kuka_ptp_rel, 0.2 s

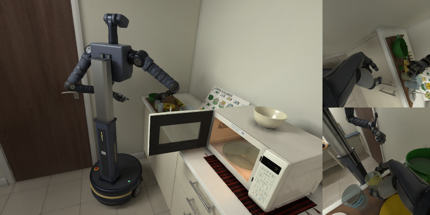R joints 19 53 -41 80 108 -100 -57, 283 -303 71, -76 6 -64, 8 100 0, 43, tips 15 18 124, 24 75 125, 7 76 125, -10 40 63, -21 39 57. L joints -40 18 -19 118 62 -31 39, 240 8 61, -1 -98 -18, -84 -9 53, 10, tips 15 -30 124, 15 -64 125, 6 -44 74, -10 -40 66, -22 -39 59. Torso joints 906. Base. Camera -1109 -837 701, 86 30 -41, 36 -93 6

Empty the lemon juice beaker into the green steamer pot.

R: PTP_REL {A1 -0.04, A2 0.67, A3 0.38, A4 1.09, A5 0.57, A6 -0.20, A7 0.74}
R: GRIP(28.0)
R: SET_thumb({thumb_x 0.2, thumb_y 1.6, thumb_z -0.5})
R: SET_index({index_x 0.1, index_y -2.6, index_z 0.4})
R: SET_middle({middle_x -0.7, middle_y -2.8, middle_z -0.5})
R: SET_ring({ring_x 0.0, ring_y -0.1, ring_z -1.2})
R: SET_little({little_x -0.6, little_y 0.1, little_z -1.6})
L: PTP_REL {A1 -0.01, A2 -0.03, A3 -0.01, A4 0.00, A5 -0.06, A6 0.00, A7 0.01}
